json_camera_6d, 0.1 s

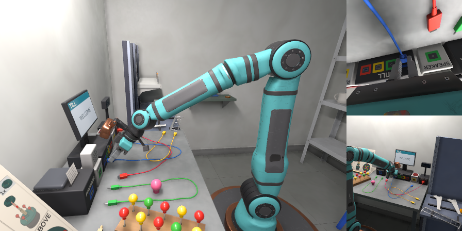R -265 182 763, -65 74 17, 13 34 -93, 16. Camera 1249, 3 -94 -34
{"arm": {"position": [-0.265, 0.182, 0.763], "rotation": [0.748, 0.584, 0.315, 0.131, 0.336, -0.933], "gripper": 0.016}}

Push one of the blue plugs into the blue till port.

{"arm": {"position": [-0.270, 0.182, 0.762], "rotation": [0.737, 0.596, 0.320, 0.131, 0.339, -0.932], "gripper": 0.000}}
